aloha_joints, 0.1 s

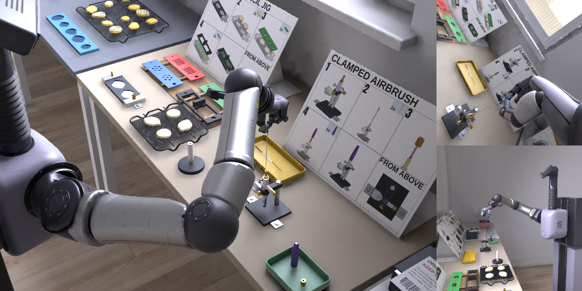R joints 129 68 74 108 -94 -69 35, 520 -220 252, 11 1 -99, 99 13 11, 0, tips 14 31 90, 16 43 92, 5 37 58, -8 35 51. Torso joints 664. Base. Camera -240 -892 972, 53 59 -61, 74 -68 -1
[2.252, 1.184, 1.290, 1.884, -1.637, -1.197, 0.604, 0.00, 0.014, 0.031, 0.090, 0.016, 0.043, 0.092, 0.005, 0.037, 0.058, -0.008, 0.035, 0.051, 0.664, 0.000, 0.000, 0.000]

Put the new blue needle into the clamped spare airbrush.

[2.245, 1.193, 1.281, 1.897, -1.648, -1.183, 0.610, 0.00, 0.015, 0.033, 0.090, 0.016, 0.042, 0.091, 0.005, 0.037, 0.058, -0.008, 0.035, 0.051, 0.664, 0.000, 0.000, 0.000]
